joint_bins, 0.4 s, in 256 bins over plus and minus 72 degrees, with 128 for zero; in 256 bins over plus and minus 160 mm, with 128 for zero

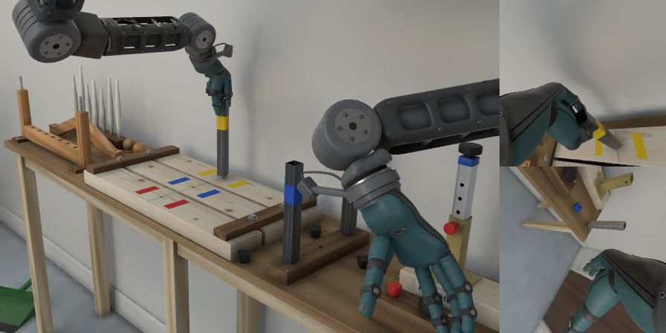R joints 0 44 -121 121 13 -104 154, -235 -244 196, -76 -10 -64, 45 -79 -41, 96, tips 15 -12 123, 21 106 124, 4 106 125, -13 107 122. L joints 15 38 -36 99 20 -58 34, 537 234 226, -2 0 -100, -100 8 2, 10, tips 18 -33 123, 24 -66 126, 5 -50 120, -10 -41 57. Torso joints 611. Base. Camera -816 -216 565, 91 25 -33, 27 -96 1

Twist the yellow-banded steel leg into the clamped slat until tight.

128 128 128 128 128 128 128 255 128 128 128 128 128 128 128 128 128 128 128 128 148 138 111 110 199 144 37 0 127 127 127 128 128 128 129 127 128 128 128 128 128 128 128 128
